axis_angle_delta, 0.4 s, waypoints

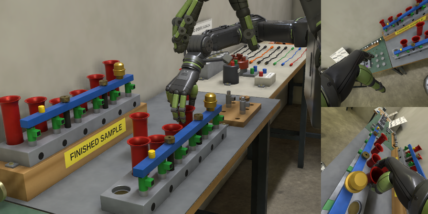R 431 -84 101, 5 5 -100, 32 95 6, 36, tips 15 19 124, 24 70 125, 7 69 125, -10 43 56, -22 42 51. L 282 383 395, 0 0 -100, -100 0 0, 96, tips 15 12 123, 21 -106 124, 4 -106 125, -13 -107 122, -28 -104 102. Base. Camera 197 1100 519, 24 -92 -30, -97 -24 -4

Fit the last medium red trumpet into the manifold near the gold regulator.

right position: 0.0 0.0 0.0; gripper: 6.2; thumb: 0.0 -1.4 0.0; index: 0.0 1.6 0.0; middle: 0.0 1.7 0.0; ring: 0.0 -0.1 0.3; little: 0.1 -0.2 0.2
left position: 0.0 0.0 0.0; rotation: 0.79 -0.52 0.33 0.1
base: 0.0 0.0 0.0
